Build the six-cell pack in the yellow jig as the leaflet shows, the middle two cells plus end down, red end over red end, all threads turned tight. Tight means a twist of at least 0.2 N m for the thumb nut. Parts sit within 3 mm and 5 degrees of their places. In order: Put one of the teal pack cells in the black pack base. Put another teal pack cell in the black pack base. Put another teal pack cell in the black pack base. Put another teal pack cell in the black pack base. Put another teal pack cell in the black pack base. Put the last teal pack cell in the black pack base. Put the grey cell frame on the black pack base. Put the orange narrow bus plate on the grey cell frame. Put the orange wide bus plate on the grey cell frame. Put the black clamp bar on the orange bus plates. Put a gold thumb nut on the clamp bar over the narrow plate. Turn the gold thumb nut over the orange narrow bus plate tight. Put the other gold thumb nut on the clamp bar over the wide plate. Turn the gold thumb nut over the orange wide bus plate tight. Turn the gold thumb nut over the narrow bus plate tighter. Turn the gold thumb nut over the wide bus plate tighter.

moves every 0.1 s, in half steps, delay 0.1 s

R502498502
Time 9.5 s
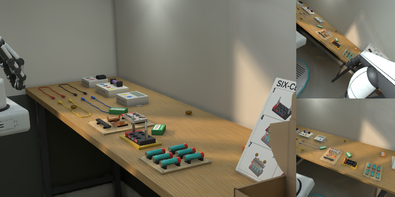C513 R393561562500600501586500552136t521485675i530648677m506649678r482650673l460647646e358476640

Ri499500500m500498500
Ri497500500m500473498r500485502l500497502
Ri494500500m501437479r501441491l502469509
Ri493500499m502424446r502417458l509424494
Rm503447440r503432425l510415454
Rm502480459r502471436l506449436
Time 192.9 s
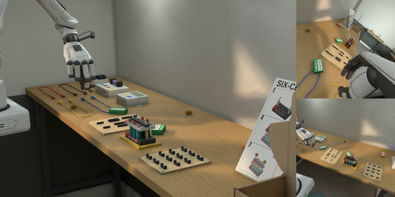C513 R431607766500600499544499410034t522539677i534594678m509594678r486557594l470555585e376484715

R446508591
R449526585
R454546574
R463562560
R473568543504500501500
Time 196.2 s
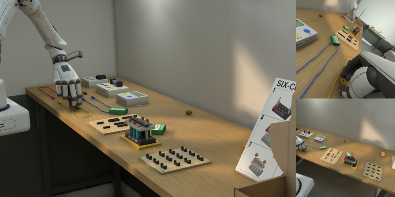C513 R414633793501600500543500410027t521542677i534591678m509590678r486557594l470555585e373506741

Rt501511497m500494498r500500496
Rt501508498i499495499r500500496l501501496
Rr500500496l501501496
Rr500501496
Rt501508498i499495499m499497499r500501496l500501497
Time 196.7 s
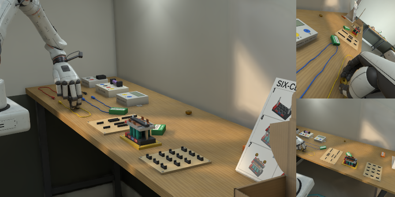C513 R414633793501600500543500410018t521548675i533587677m509586676r486557587l470556579e373506741

Rr499501496l500501497
Rm500496499r499501496l500501497
hold
Ri500494498r500502498l500501498
R499498496
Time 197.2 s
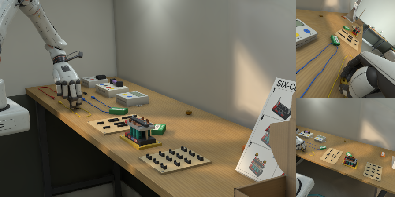C513 R414633793501600500543499410017t521548675i533587678m509586677r486558582l470558574e373506741

R501482494
R504460491502498502500t501509498i499495499r499502498l500501499
R516440473505490507500
R528428453506484509500
R537422438508480512500
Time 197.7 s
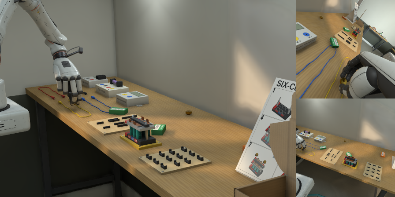C513 R415627791498600501546502411017t521548676i534586678m509586677r485561579l469560572e373500736

R541426433508478512500
R547438424508476510500
R550450417507474508500
R556468410507474506500
R557482406507476506500
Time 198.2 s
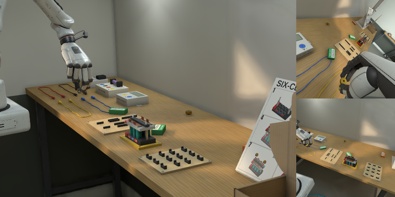C513 R426609772486599508563515424017t521548676i534586678m509586677r485561579l469560572e373482712

R557492404505476503500
R557496404504476499500
R557498406505476497500
R557498406505476497500
R559498404503476495500
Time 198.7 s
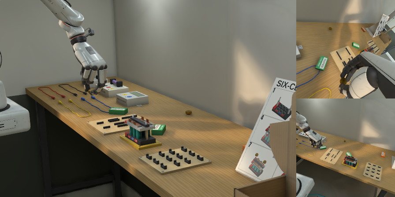C513 R441607747480597511578522442017t521548676i534586678m509586677r485561579l469560572e372474692

R557498406502478492500t501510498i499494498m500495499
R557498406502478492500
R556498408500478490500
R556498408499478487500
R554498407499478487500
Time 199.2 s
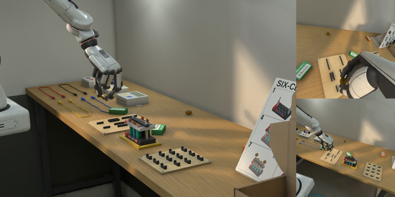C513 R457607722482598510590521462017t521548676i534586678m509585677r485561579l469560572e369471680

R554498407497478487500
R555498405495478485500
R554496407495480485500
R554496407493480484500
R551498413491482484500
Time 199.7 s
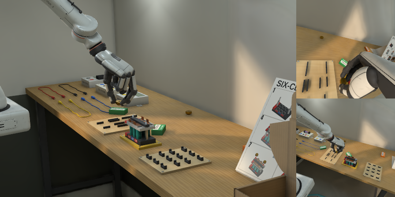C513 R471607697490599506598511482017t521548676i534586678m509585678r485561579l469560572e369471675

R545500424491484484500
R534508444494490489500
R522514464497496495500
R512506482t502510497
R506496493498500498500
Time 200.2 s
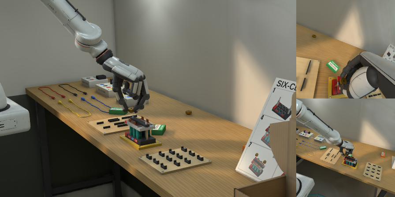C513 R481609681499600501600501494017t521548676i534586678m509585678r485561579l469560572e375472673

hold
R500496498
hold
hold
hold
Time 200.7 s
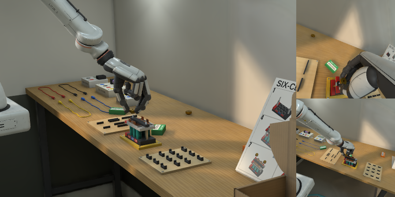C513 R483610679500600500600500495017t522548676i534586678m509585677r485561579l469560572e376472673

hold
R498498502
hold
R498500502
hold
hold
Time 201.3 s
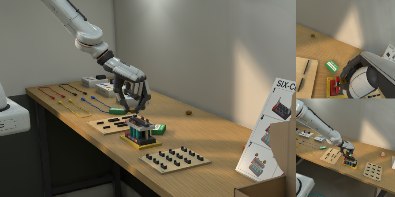C513 R483610679500600500600500495017t522548676i534586678m509585677r485561579l469560572e376472673

hold
R500504498
R500510498
R498510500
R498506500
R498504500
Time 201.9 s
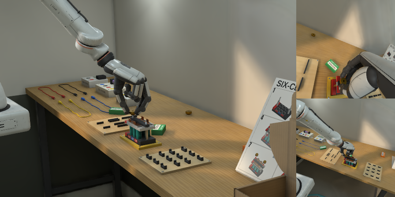C513 R483612679500600500600500495017t522548676i534586678m509585677r485561579l469560572e377473673

R500504500
R498504500
R498506500
R498504500
R498504500
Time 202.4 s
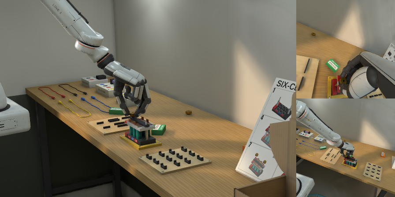C513 R483613679500600500600500495016t522548676i534586678m509585677r485561579l469560572e378473673

hold
R498504500
hold
hold
R498502500t502512497i498494499m499495498
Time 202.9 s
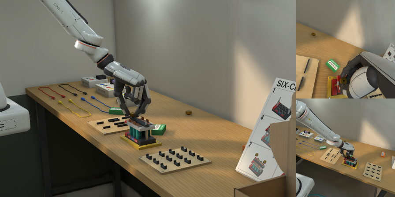C513 R483613679501600500600499495016t522548676i534586677m509585677r485561579l469560572e379473673

R498498500500506500500t502513496i498493498
R498498500500538500500
R500500500502572500500
R500500502502592500500
R498500502500598502500
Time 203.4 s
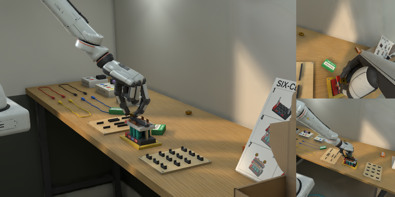C513 R483613679501600501595499467016t522548676i533586678m508584677r485561579l469560572e379473675

R497500504499600504500
R497502504499600504500
R497502504500602502500
R499502504500604502500
R500502502501604504500
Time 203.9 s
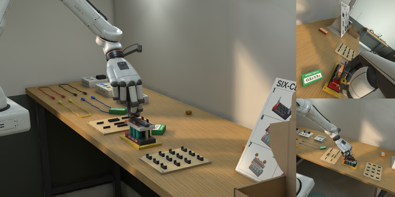C513 R483613680502600500529500404016t522548676i533586678m508584677r485561579l468560572e393480685

R500500502503602505500
R502500502504602503500
R502502502502604502500
R502502500502604500500
R502500498504602501500t500512497
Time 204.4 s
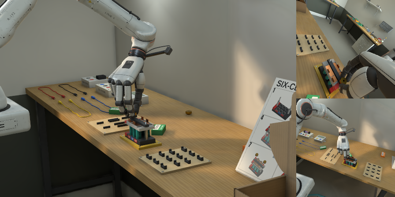C513 R483613681501600499437500422016t522548676i533587678m508584677r485561579l468560572e414495688

R500500498506604501500
R502500498504604499500
R500500500504572499500
R500500500504530501500
hold
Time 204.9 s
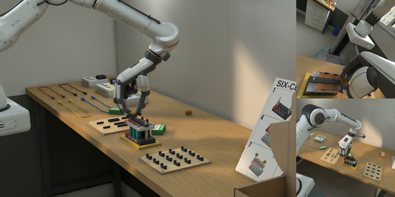C513 R484613680500600498400500496016t521548676i533586678m508585677r485561579l468560572e424503678

hold
Rt501511497i499493498
R498500502502494498500t501505499i500497499m500498499
R498500502500482498500t500499500i500501500m500501500
R498500502500466498500
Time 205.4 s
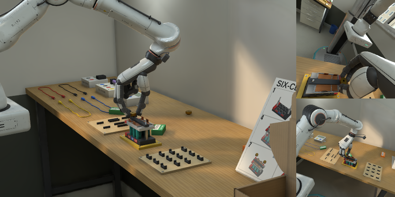C513 R484613680500600500400500500017t522547676i534587678m508585677r485561579l468560572e424504678

R498500502500436500500t499499500i499502500m500502500
R496498501498408500500t499498500i500502500m500503500
R496498501498396500500
R496496499498394500500
R496496499498392500500t500499500m500501500r500499502l500499502
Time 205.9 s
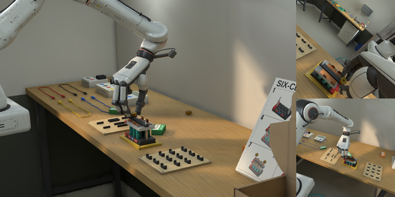C513 R483613681500600501424501435023t521545676i534590678m508588677r485561579l468560572e418498685

R496496499496394499500t500499500r500500505l500500504
R496496499496394499500m500501501r500498505l501498505
R496496499498394500500t500499500m500501501r500497509l502497508
R496496497498394498500r500498507l501498505
R496496497498392498500r500501505l500500504
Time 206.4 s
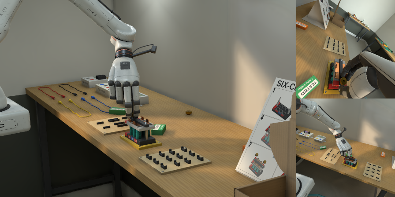C513 R483613680499600500513501401025t521543676i534590678m508590678r486558588l469557580e400484687

R496498497498394498500m501501500r500500503l500500502
R496498497498396498500r500500503l501499503
R496496497498398498500r500499502
R496496497498402498500
R496498497500424498500r500499501
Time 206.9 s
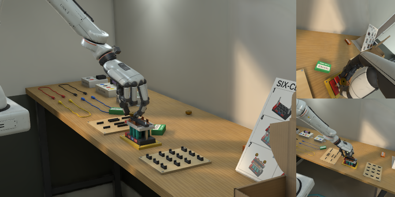C513 R483613679500600500584500446026t521543676i534590678m509590678r486558593l469556584e382474678

R495498497500450498500
R496496497500472498500
hold
R498496500500498500500
Rt501501500i500499500m500498500
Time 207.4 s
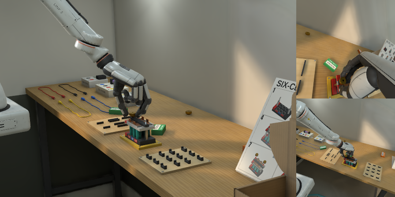C513 R482613679500600500599500485026t521543676i534590678m509590678r486557594l470556584e378473673

Rt501504500i500495500m500495500
hold
Rt500504500i499500500m500496500
Rt500501500i499498499m500499500
Rt500506498i499494498m499498498r500501497l501500498
R500500500500502500500t501508497i499492498m499497498r500500496l501501496
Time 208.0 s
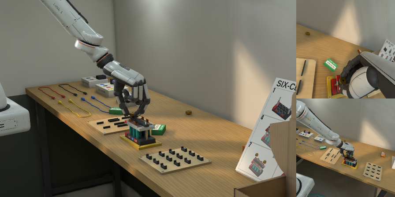C513 R482613679500600500599500485019t522547677i534589678m509585678r486557594l470556584e378473673

R500500500500532500500t500504499i499495499m500499499r500500496
R500498502502568500500t500504499i499495499m500499500r500500496l501501496
R497498504502590500500t501506499i499495499m500499500r500500496l501501497
R497500504500598500500t503509498i499494499m500498500r500501496l500501497
R499500504500602502500t503510497i499494498m500498499r500501496l500501497
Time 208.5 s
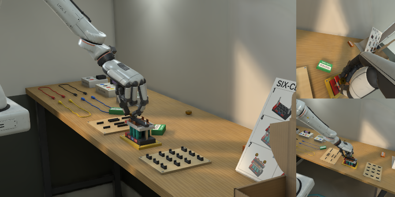C513 R482613679500600501584500446017t520547676i534587678m509583676r486557588l470557579e381474677

R499500504500602502500t503511497i499493498m500497499r500501496l500501497
R499502504500600502500t504513496i499492497r500501496l500501497
R502500502499600504500m500497499r500501497l500501497
R502500502501600504500t504514497i499492498m500496499r499501497
R502500500502600502500r499502498
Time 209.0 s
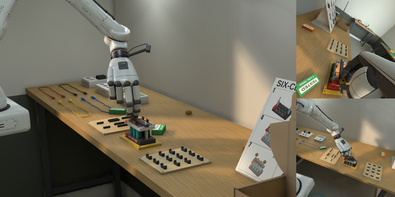C513 R482613680501600500505500400015t520548676i534587678m509582676r486558582l469559574e399483687

R502500500502600502500
R504502499502600502500
R503502496502600500500t505511497i498493498m500498499r500502499
R503500495504600501500t505509497
R503500495504602501500t505508497i499494498m500499499
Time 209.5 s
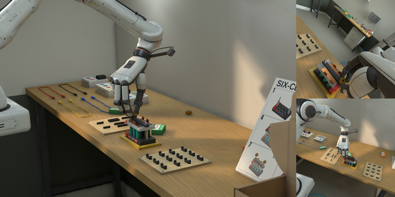C513 R483613681501600499422500437014t520548676i534587678m509581677r486560580l469559573e417497686

R503500495504600501500t504507498
R501500494502570498500t502504500i499498500
R501500494502528498500t500500501i499500500m500500501
R499498496502494498500t500499500i500501500m500501500
R499496496502474500500t500499500i500502500m500502500
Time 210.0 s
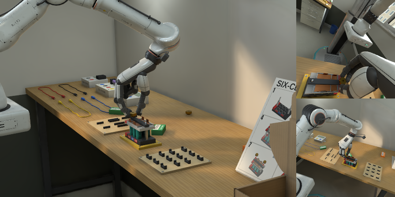C513 R484613681500600499400500502017t520547677i534588679m509582677r486561579l469559573e424503678

R498496498500446500500t500498500i500502500m500502500
R496496499498416500500t501497500i500504500m500504500
R496498501498400498500i500502500
R496498501498396500500
R496498501496396499500m500502500r500499502l500499502
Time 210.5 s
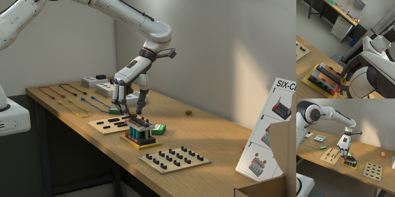C513 R483613680500600501416501446025t520543677i534592679m509587677r486561579l469559573e419498684

R496496499496396499500r500497504l501497504
R494496499498396500500i500499500m500502501r500499504l500499503
R496496499498396500500r500498508l501497505
R496498497498396498500t501500500l501498507
R496498497498396498500m500501500r500500505l501499506
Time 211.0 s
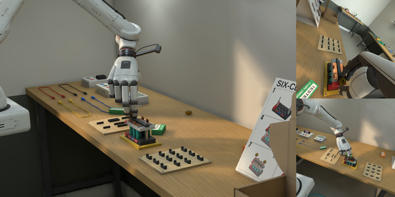C513 R483613680499600500498500400026t521543677i534591679m509590678r486559585l469557577e401484687

R496498497498398498500i500500499r500500503l500501504
R496496497501402496500r500500503l501500502
R497496495501404496500
R497496495500406498500r500499502
R498500498500418498500
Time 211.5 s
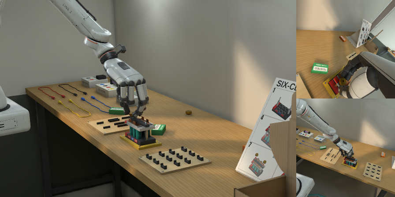C513 R483612679500600499581500441026t521543677i534591678m509590678r486558592l470555584e382474678

R498504498500442498500
R498504498502466498500
hold
hold
hold
